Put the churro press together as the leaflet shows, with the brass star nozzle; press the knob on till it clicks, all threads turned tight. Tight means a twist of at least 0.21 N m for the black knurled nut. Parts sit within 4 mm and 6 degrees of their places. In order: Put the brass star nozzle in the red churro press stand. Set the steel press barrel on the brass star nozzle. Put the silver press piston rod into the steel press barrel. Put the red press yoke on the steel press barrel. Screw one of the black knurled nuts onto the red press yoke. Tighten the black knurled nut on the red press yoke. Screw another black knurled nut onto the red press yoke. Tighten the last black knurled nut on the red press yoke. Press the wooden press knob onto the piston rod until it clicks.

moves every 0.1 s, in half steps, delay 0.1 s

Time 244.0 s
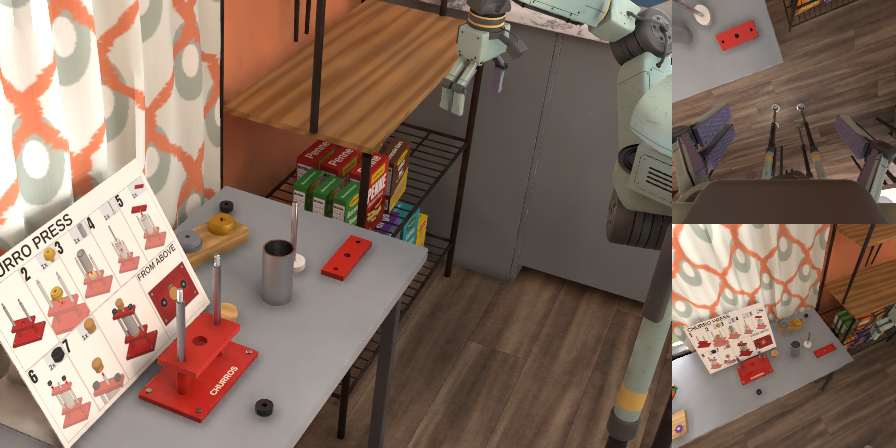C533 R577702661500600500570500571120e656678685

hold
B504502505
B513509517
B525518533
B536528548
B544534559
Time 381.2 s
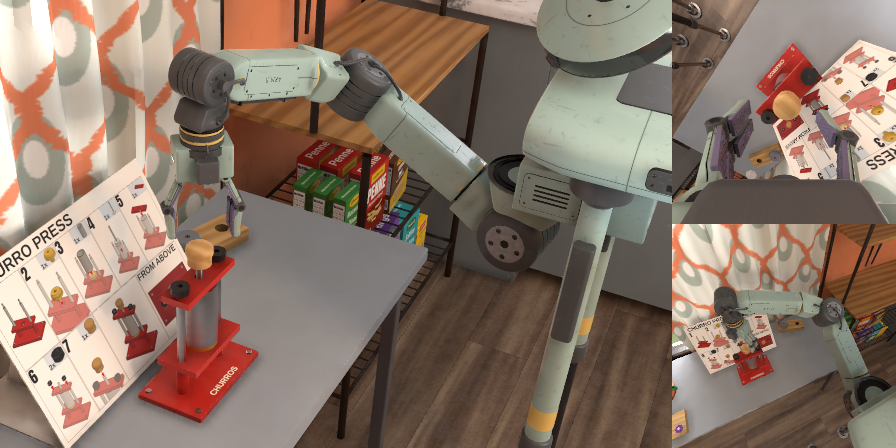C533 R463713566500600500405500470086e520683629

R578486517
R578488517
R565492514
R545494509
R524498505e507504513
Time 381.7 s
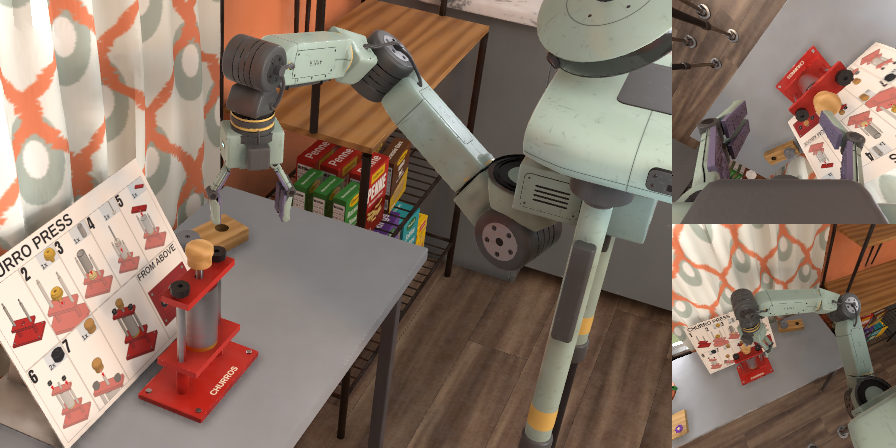C533 R481710570499600500405499470090e530678640

R510500503
hold
hold
hold
hold
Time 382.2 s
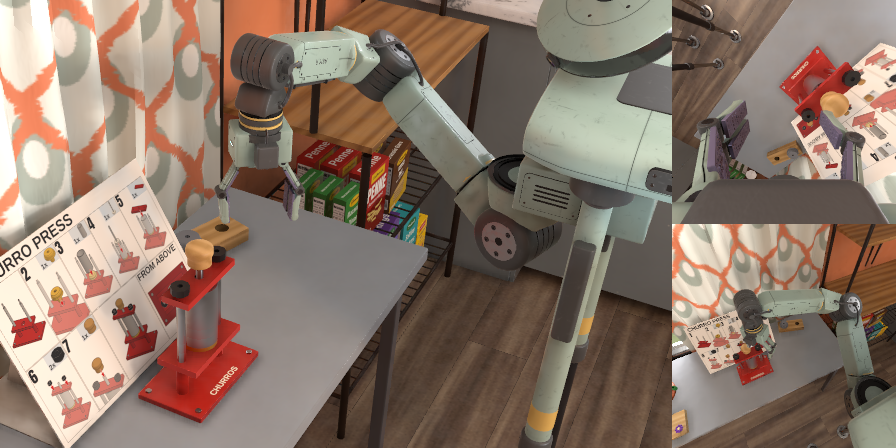C533 R483710571500600500405500470090e531679641

hold
hold
hold
hold
hold
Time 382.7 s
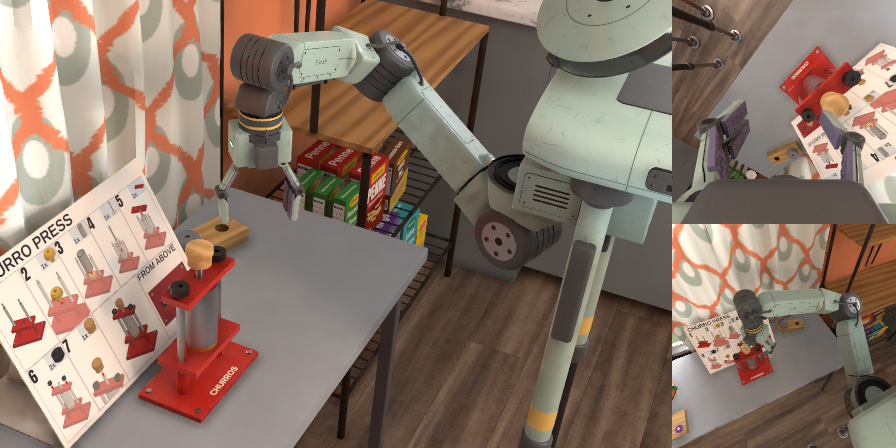C533 R483710571500600500405500470090e531679641

done
